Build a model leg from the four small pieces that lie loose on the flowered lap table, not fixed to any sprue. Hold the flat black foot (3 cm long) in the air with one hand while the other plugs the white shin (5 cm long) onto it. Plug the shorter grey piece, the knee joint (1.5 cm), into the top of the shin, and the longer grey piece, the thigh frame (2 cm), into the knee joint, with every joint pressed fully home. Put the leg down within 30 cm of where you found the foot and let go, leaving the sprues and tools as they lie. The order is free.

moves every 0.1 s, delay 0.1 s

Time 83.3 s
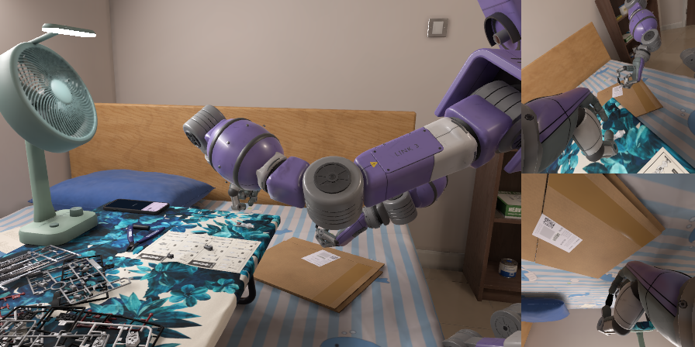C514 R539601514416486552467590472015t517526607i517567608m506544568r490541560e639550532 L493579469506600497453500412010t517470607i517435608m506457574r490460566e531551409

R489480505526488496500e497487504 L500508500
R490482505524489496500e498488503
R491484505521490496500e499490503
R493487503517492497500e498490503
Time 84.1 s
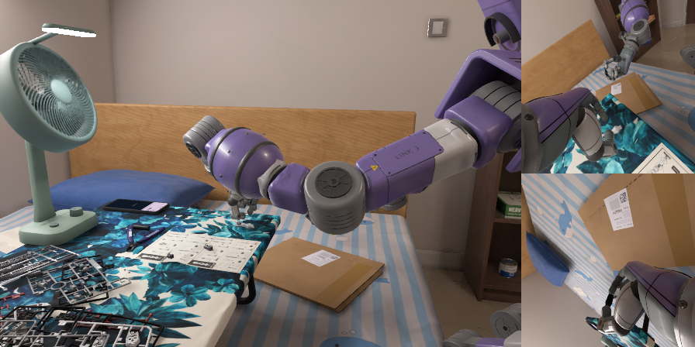C514 R532588516405474516478595520015t517526607i517567608m506544568r490541560e637542534 L493583469506600497453500412010t517470607i517435608m506457574r490460566e531552409

R500500500
hold
L500501500
L500506500
L500511500
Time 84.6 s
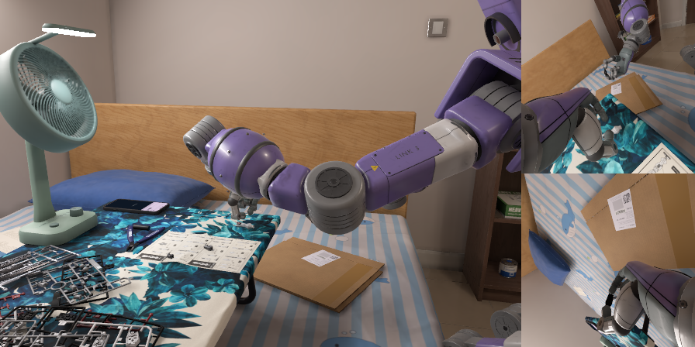C514 R532588516404475515478595521015t517526607i517567608m506544568r490541560e637542534 L493583469506600497453500412010t517470607i517435608m506457574r490460566e531552409

L500513500
L500512500
L500510500
L500508500
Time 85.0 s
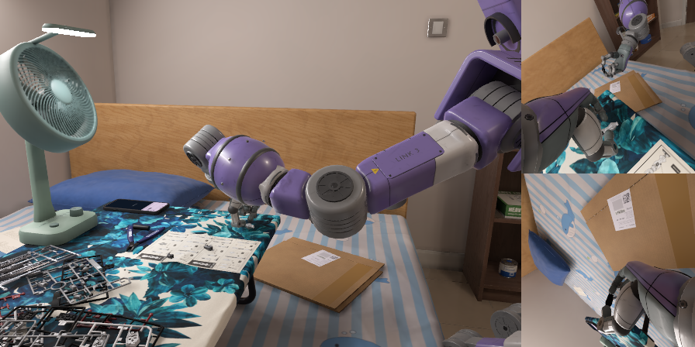C514 R532588516404475515478595521015t517526607i517567608m506544568r490541560e637542534 L493588469506600497453500412010t517470607i517435608m506457574r490460566e532554409

L500506500
L500504500
L500503500i500501500
hold
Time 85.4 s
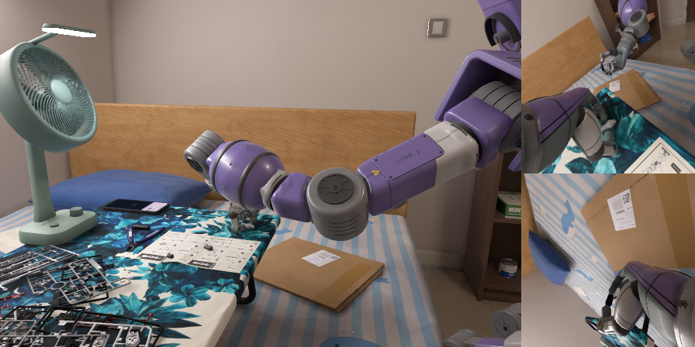C514 R532588516404475515478595521015t517526607i517567608m506544568r490541560e637542534 L493590469506600497453500412010t517470607i517435608m506457574r490460566e533555409

Lt500501500
hold
Lt500498500i500503500
Lt500495500i500505500
hold
Li500505500
Li500504500
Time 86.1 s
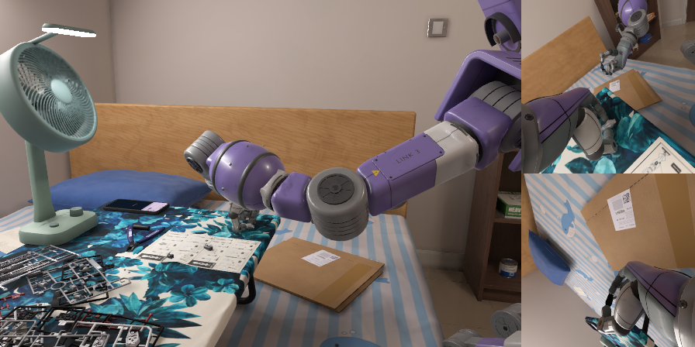C514 R532588516404475515478595521015t517526607i517567608m506544568r490541560e637542534 L493590469506600497453500412004t517467606i518439607m506457574r490460566e533555409

Li500504500
Lt500498500i500504500
Lt500501500i500501500
Lt501498499i501502499m500500498r500500497
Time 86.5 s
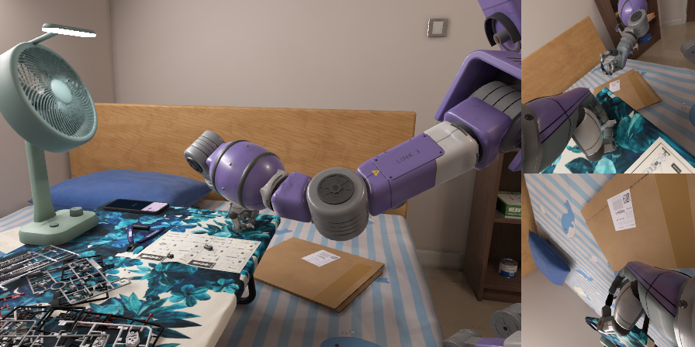C514 R532588516404475515478595521015t517526607i517567608m506544568r490541560e637542534 L493590469506600497453500412001t517466606i518442608m506457574r490460566e533555409

Lm500500497
Lt501497499i501503499m500500497r500500497
Li500503499m500500497r500500497
Lm500500497r500500497
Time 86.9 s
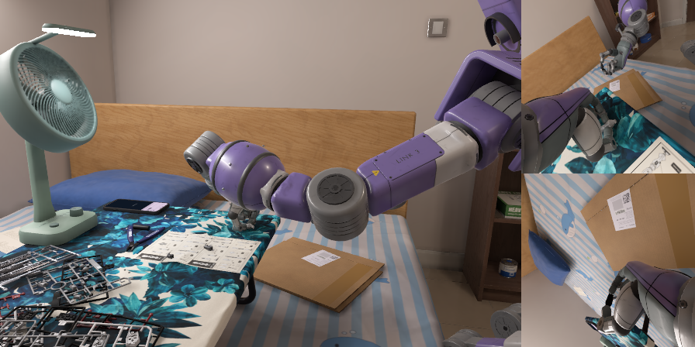C514 R532588516404475515478595521015t517526607i517567608m506544568r490541560e637542534 L493590469506600497453500412001t518465606i519443607m506457571r490460563e533555409

Li500503499m500500497
Lt500497499m500500497r500500497
hold
L500500500m500500497r500499498
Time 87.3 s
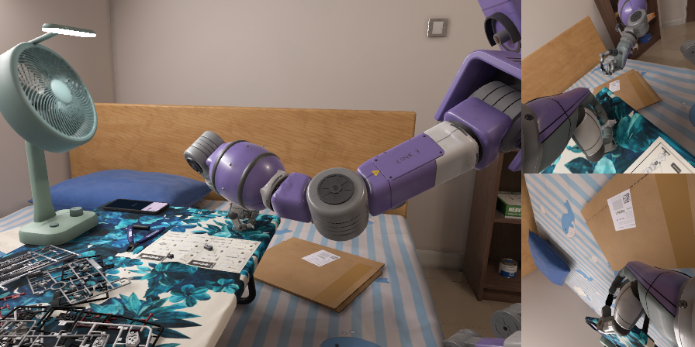C514 R532588516404475515478595521015t517526607i517567608m506544568r490541560e637542534 L493590469506600497453500412000t518465606i519443607m507456567r490460559e533555409

L500497500
L500494500
L500492500t500498500i500502500m500499500r500499500
L500489500t500499500m500499501r500499501
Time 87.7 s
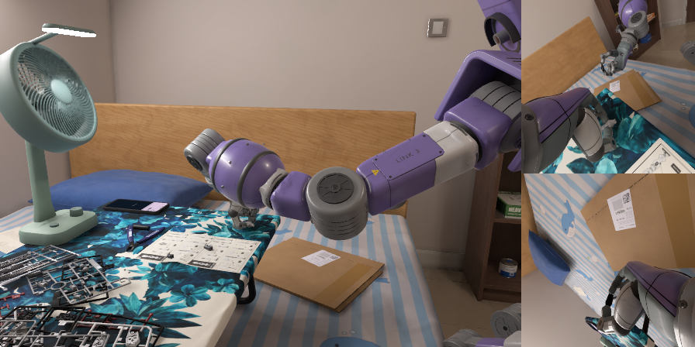C514 R532588516404475515478595521015t517526607i517567608m506544568r490541560e637542534 L493589469506600497453500412000t517465606i519443607m507456565r490459558e532555409

L500486500m500500502
L500485500r500500502
L500487500m500500502
L500492500
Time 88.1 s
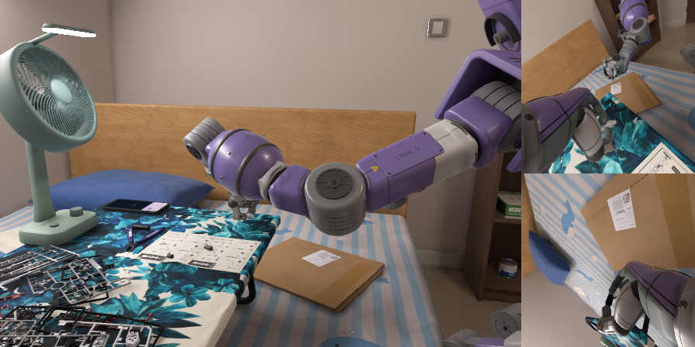C514 R532588516404475515478595521015t517526607i517567608m506544568r490541560e637542534 L493583469506600497453500412001t517466606i518443608m507456567r490458560e531553409

Lt501497499i501503499
hold
hold
L504496505
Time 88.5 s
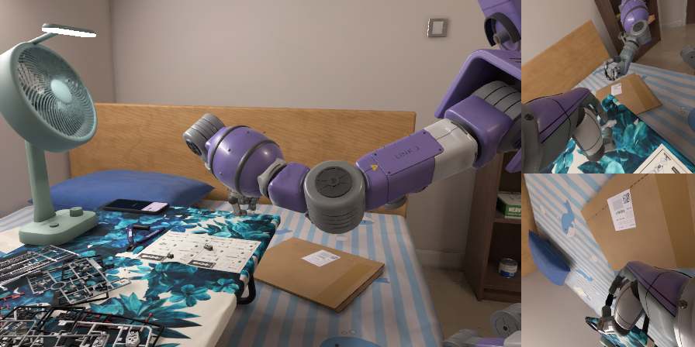C514 R532588516404475515478595521015t517526607i517567608m506544568r490541560e637542534 L493582469506600497453500412001t518465606i519443608m507456568r490458560e531552409

L508491511
L513490520498497502500
L517493527496492504500
L520499533493486506500
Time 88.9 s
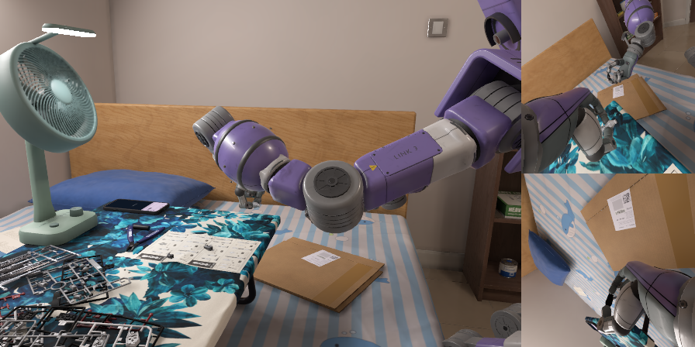C514 R532588516404475515478595521015t517526607i517567608m506544568r490541560e637542534 L497579475504600494456497410001t518465607i519443608m507456568r490458560e531552410

L521505537491481508500
L522508540490479509500
L522508541490478510500
L522508542490478510500
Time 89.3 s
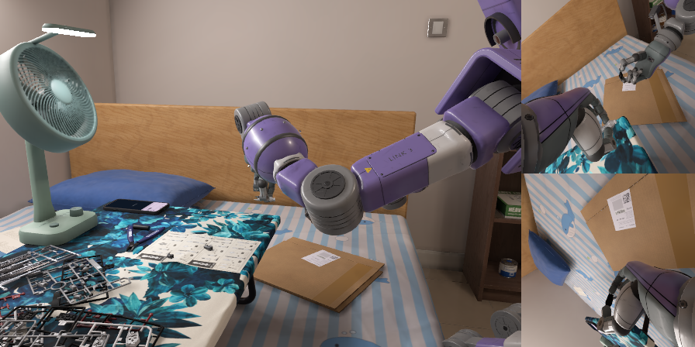C514 R532588516404475515478595521015t517526607i517567608m506544568r490541560e637542534 L506581491496598480483480403001t518465607i519443608m507456568r490458560e532555416

L521508541490479510500i500503498
L522508540489479510500t500497498m500500499r500500499
L521509536491481509500t500496498i500504498m500500498
L522511526494487506500r500500498
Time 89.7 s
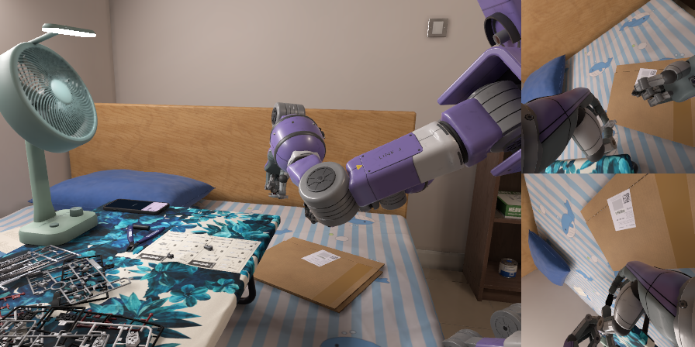C514 R532588516404475515478595521015t517526607i517567608m506544568r490541560e637542534 L515584507491592463517465408001t518465606i519443608m507456567r490458560e533558434

L521512514497493503500m500500498
L517511506t501497499i501503499
L512509503t501498499m500500501r500500501
L507504501
